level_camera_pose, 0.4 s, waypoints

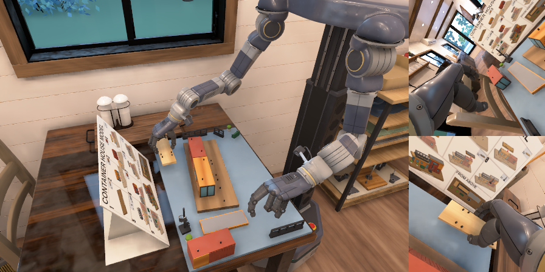R -159 714 853, 0 100 0, -95 0 -33, 51, tips 15 13 124, 24 79 125, 6 79 125, -10 43 56, -22 42 51. L 175 610 459, -31 90 -31, 92 37 14, 68, tips 16 -5 125, 24 -88 126, 6 -88 126, -10 -40 66, -22 -39 59. Base. Camera 787, 1 61 80, 100 -1 0
R460678463500600500405500467051t500500500i500500500m500500500r500500500l500500500 L544653365469590469592537514068t500500500i500500500m500500500r500500500l500500500 B500500500

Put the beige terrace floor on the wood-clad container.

R464670460500600500405500469036t501523496i499490498m500490498r500499500l501499501 Lt500501500m500499500
